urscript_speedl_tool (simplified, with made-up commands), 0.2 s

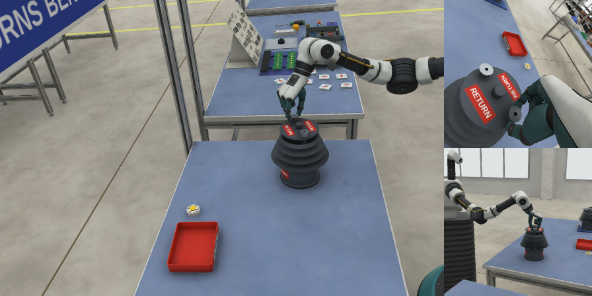R 161 698 1191, 1 100 0, -79 0 -61, 15, tips 15 26 124, 15 67 126, 6 45 63, -10 43 56, -22 42 51. Base. Camera 923, -7 56 83, 99 12 0

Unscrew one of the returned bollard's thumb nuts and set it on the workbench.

speedl(in_tool([0.001, -0.003, 0.001, 0.02, -0.03, 1.71]), a=5)
rq_move(191)
set_thumb([0.000, -0.012, 0.000])
set_index([0.000, 0.024, -0.004])
set_middle([0.000, -0.008, 0.028])
set_ring([0.002, -0.008, 0.021])
set_little([-0.002, 0.000, 0.016])
set_base([0.000, 0.000, 0.00])
